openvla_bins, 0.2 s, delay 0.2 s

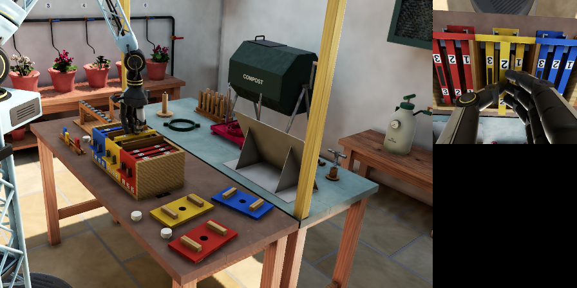R -326 -62 1691, -7 92 39, -62 -35 70, 0, tips 0 -11 175, 30 8 178, 0 8 178, -30 8 178. Base. Camera 832, 7 -92 -40

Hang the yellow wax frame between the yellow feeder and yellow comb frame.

128 128 128 128 128 128 0 128 128 128 128 128 128 128 128 128 128 128 128 128 128 128
